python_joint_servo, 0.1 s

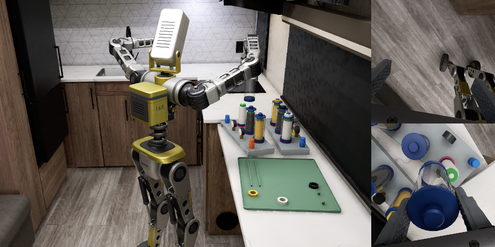R joints 111 18 -91 58 -76 105 -162, 539 -126 332, 0 -1 -100, -40 92 -1, 58. L joints -7 116 17 107 117 -91 22, 359 395 295, 0 0 -100, 0 -100 0, 110. Torso joints 481. Base. Camera -1020 -1314 862, 62 69 -38, 74 -67 -1
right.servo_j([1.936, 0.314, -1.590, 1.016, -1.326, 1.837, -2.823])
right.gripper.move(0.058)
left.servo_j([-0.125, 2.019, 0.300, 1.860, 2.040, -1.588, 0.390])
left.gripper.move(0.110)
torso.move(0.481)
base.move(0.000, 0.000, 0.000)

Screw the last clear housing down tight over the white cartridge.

right.servo_j([1.900, 0.225, -1.583, 0.960, -1.341, 1.800, -2.896])
right.gripper.move(0.049)
left.servo_j([-0.124, 2.019, 0.300, 1.861, 2.041, -1.588, 0.391])
